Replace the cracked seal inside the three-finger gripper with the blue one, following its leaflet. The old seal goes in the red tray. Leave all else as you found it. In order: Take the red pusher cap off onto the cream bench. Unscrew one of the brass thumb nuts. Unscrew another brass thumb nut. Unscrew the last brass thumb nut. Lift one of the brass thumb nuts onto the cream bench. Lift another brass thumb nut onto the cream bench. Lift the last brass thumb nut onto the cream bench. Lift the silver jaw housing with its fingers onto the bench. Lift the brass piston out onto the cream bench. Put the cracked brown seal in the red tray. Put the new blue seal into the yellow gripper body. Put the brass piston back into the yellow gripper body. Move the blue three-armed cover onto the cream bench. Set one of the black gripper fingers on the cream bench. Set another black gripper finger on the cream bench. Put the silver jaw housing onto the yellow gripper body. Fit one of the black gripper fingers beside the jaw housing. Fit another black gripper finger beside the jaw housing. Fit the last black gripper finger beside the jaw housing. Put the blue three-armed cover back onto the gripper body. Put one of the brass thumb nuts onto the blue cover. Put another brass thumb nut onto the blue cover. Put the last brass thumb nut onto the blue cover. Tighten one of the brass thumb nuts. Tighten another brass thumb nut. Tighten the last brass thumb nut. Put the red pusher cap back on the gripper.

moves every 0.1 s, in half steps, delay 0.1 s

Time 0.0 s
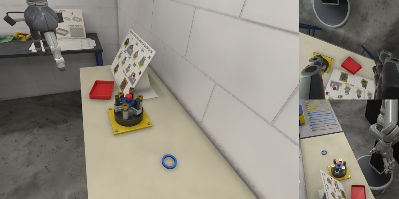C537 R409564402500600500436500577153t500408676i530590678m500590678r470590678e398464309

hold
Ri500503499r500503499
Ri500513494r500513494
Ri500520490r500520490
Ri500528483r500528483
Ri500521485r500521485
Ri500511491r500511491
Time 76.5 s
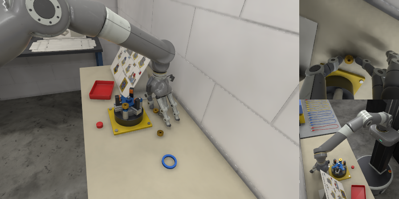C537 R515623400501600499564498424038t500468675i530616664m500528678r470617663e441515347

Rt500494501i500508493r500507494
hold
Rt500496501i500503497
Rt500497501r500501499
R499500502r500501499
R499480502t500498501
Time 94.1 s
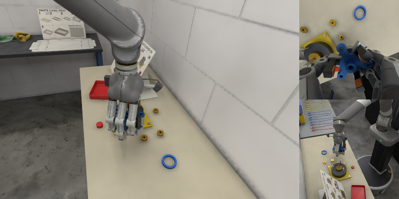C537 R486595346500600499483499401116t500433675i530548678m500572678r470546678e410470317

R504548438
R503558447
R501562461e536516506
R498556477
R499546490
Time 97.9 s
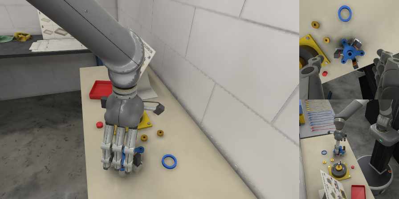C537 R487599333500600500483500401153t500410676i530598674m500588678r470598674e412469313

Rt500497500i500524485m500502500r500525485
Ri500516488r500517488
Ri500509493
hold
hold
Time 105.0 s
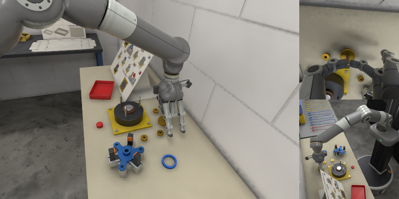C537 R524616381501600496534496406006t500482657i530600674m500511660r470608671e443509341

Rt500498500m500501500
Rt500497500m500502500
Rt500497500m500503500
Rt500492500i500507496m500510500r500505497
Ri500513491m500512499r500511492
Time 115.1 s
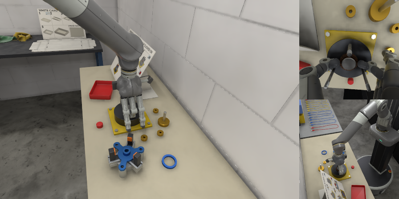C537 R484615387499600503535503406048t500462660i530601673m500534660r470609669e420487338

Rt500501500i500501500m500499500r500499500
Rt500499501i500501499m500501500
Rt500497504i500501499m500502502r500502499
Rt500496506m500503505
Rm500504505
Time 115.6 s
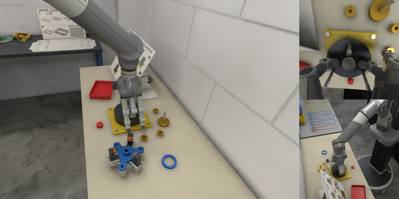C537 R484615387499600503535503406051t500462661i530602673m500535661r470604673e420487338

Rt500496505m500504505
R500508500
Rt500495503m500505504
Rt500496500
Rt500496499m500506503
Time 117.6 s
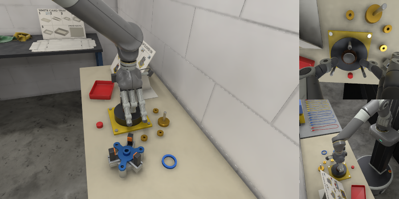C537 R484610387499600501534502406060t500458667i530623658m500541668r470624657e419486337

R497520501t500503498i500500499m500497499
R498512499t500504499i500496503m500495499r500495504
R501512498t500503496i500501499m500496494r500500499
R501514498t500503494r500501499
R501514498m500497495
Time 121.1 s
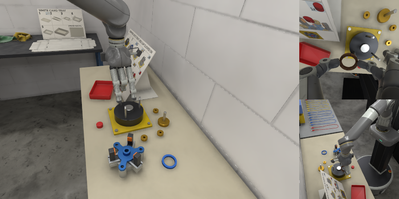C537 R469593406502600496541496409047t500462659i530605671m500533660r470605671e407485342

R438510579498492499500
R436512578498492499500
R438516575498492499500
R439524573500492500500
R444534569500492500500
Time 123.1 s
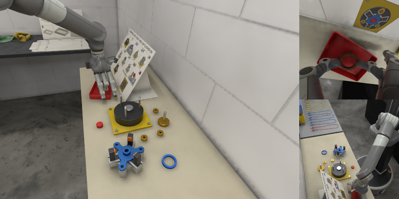C537 R443623438503600494552493415047t500462659i530605671m500533660r470605671e401509364

R500520500
R500502500t500504499m500494498
Rt500501500m500498500
Rt500499501m500501500
Rt500498503m500502501
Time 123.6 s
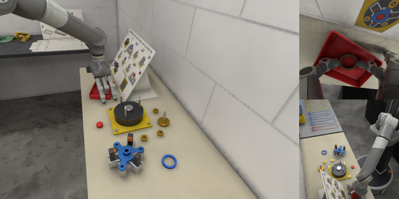C537 R442626438503600494552494415049t500462659i530605671m500534661r470605671e401510365

Rt500497505m500502502
hold
Rm500501501
R500506500498500499500t500496502
R500504500t500495503m500502503
R501500498
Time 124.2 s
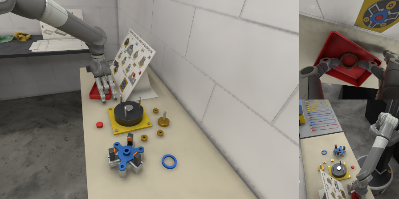C537 R443625438504600495552494415051t500462662i530605671m500536663r470605671e401510364

R500496500t500495501
Rt500497499
Rt500499498
Rt500499498
hold
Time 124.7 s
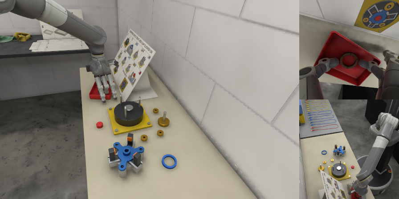C537 R443624438504600494552493415056t500459662i530605671m500538665r470605671e400510364

R500494500t500500501i500505497m500501502r500505497
R500474500t500500503i500512492r500512492
R502450497i500514490r500514490
R506428490i500513491r500513490
R516416479i500509493r500509493
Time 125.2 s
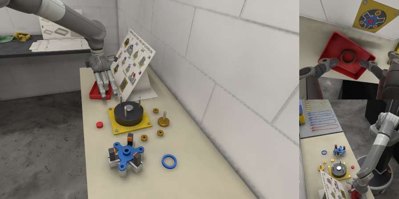C537 R443614437504600494552493415058t500458665i530619662m500539667r470618662e400505361

R532418461i500505496
R544432442501500503500i500502498r500503498
R553448432i500504496r500501499
R559462426e526456452
R560474424500500500500
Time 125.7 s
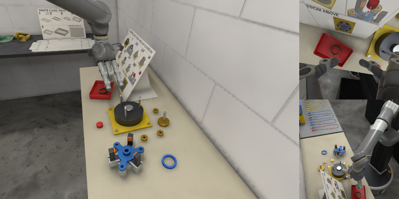C537 R456597422503600496552495415058t500458665i530622660m500539667r470624658e403490349

R562482421502500501500t500500501i500503497m500501501
R560488420
R562492421499500502500
R562496421501500503500i500503497
R563500419
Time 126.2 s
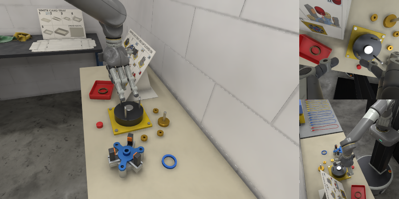C537 R473594399502600497552497415059t500458666i530621661m500540668r470624657e410482337

R563504419
R562506421502500501500t500499500i500503497
R562510421
R563512419i500503497
R562514421502500501500i500503497
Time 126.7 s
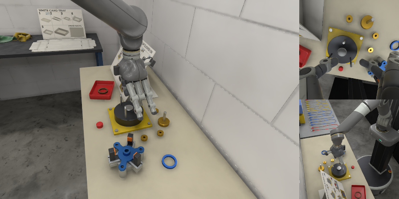C537 R491596377501600499552498415060t500457666i530618662m500540668r470624657e418480329

R560516420i500503497
R561520418i500503497
R562522421
R561524423503500499500i500505496
R561526423
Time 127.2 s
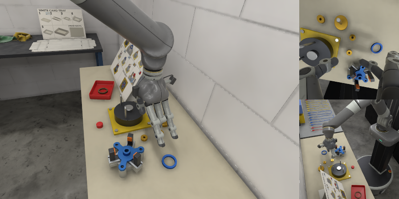C537 R508602355500600500553500415060t500457666i530616664m500540668r470624657e429482323

R558532423502502501500i500505496
R556538427i500505496
R553542432502500501500i500504496
R545544441
R531540463i500504496
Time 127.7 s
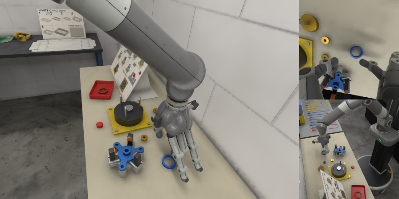C537 R523613335498600502552502415060t500457666i530621660m500540668r470624657e443490318

R513532483
R503518495
hold
hold
hold
R499518497
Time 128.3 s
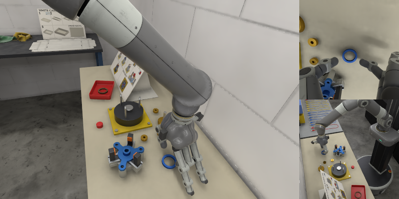C537 R525617333499600502552502415060t500457666i530621660m500540668r470624657e446492317

R502538494
R502540494i500505496
R499530497t500503497i500503497m500497495
R497518501501500498500t500503499m500497500
R499510502t500504499i500497503m500495499r500495504
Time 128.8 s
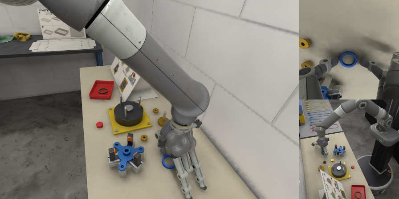C537 R525625332499600502552502415056t500459665i530624658m500538666r470624657e449496318

R500508500t500503496i500501499m500495495r500501500
R500512500t500503494m500497494
R500510500t500502494m500498495
R500506500t500500501m500501501
Rt500500504i500495504m500497501r500495504
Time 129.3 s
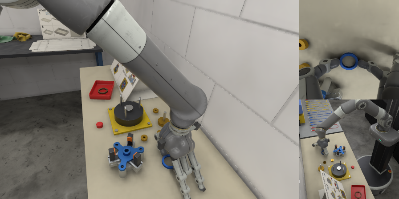C537 R525627332499600502552502415048t500463658i530625657m500534660r470624657e450497318

Ri500493506m500497502r500493506
Rt500503501i500492506m500496498r500492506
Rt500503499i500492506r500492506
R500506500i500492506m500496497r500492506
Rt500504497i500492505m500495498r500492506
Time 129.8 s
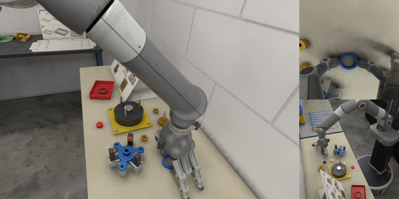C537 R525627332499600502552502415048t500462661i530617663m500533661r470617663e450496318

Rt500504496i500492505r500492505
Ri500492505r500492505
Rr500492505
hold
Ri500493505r500492505
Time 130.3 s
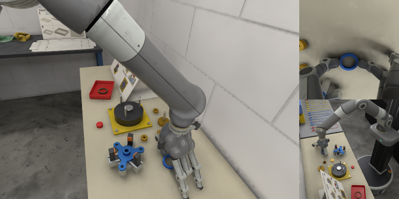C537 R525627332500600500552500415047t500463659i530614665m500533660r470614665e449496319

R496504502
R496500502
R499498502i500492505m500494498
R499494502i500492505r500493504
R497490501i500492505r500494504
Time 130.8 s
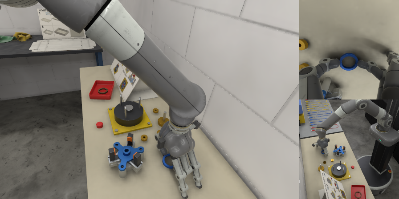C537 R525626332500600501552501415047t500463658i530609669m500533661r470609668e449496319

R497484501i500493504r500495503
R498468503i500494504r500495503
R494450510502502501500i500496502r500495503
R480440528502504501500
R468438543502504501500
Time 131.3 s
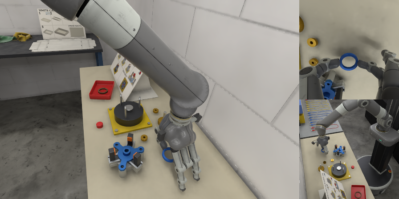C537 R523615335499600503551503414047t500463658i530600674m500533661r470601673e444490318

R460444555501504503500
R456454558502506504500
R454460561503506502500
R452464564502506501500
R451468566501506503500
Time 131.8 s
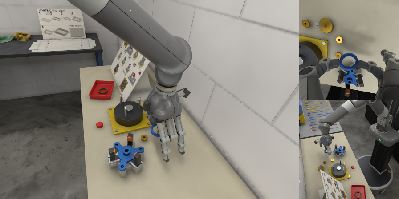C537 R510602352498600505546505411047t500463658i530600674m500533661r470600674e431482321

R451472566502506504500
R451476566503506502500
R450478568503506502500
R449482569503506502500
R449484569503508502500
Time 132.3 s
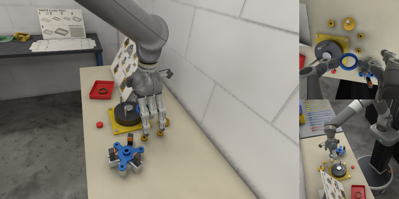C537 R496596371497600507540508409047t500463658i530600674m500533661r470600674e422479325

R447488568502508501500
R450494568502506501500
R461508554503504502500
R472522537
R487540517502502501500e509512513
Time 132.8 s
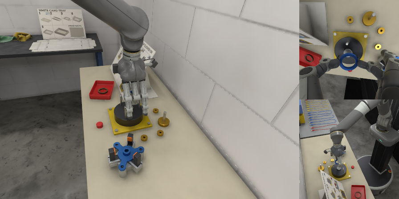C537 R484596387496599509535510407047t500463658i530600674m500533661r470600674e417480330

R496556507e517516513
R500556500
R501544498
R499522497
hold
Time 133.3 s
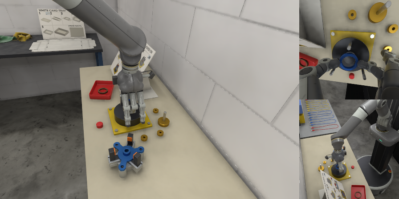C537 R484609387496599510534510407047t500463658i530600674m500533661r470600674e421484333

hold
R500500500
hold
R501506498498500499500
R500510496497500498500
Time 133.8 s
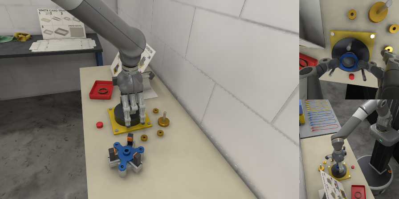C537 R484609387496600509534510407047t500463658i530600674m500533661r470600674e421484334

R501512498497500498500
R501510498
R499506502
R497504505498500499500m500493497
R498506506486500496500
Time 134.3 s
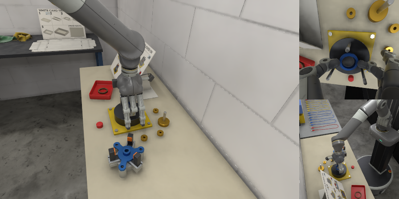C537 R483611387498600507535508406047t500463658i530600674m500533660r470600674e420485335

R500508504477500492500
R498510503483500494500
R498512499493500496500
R501512498
R501512498498500499500
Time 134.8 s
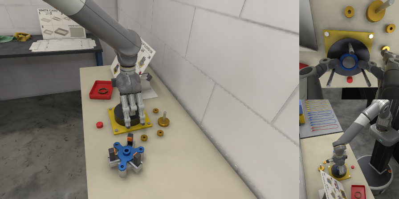C537 R484614387502600496535495406047t500463658i530600674m500533660r470600674e417489342

R500506500
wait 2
R500500500
R500498500t500502500m500495499
Rt500501500m500498500
Rt500499501m500501500
Rt500498503m500502502
